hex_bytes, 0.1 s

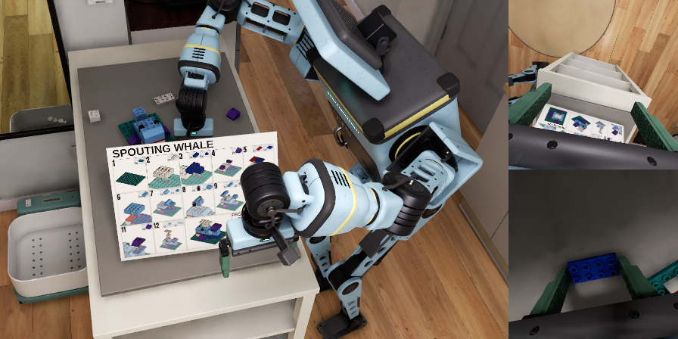R -104 1267 1202, 0 100 1, -100 0 -6, 67. L 60 915 594, 0 100 0, -95 0 -30, 110. Base. Camera 1296, 4 74 67, 100 -6 0

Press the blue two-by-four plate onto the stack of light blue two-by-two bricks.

80080080080080080085D800800800800800800000800800800
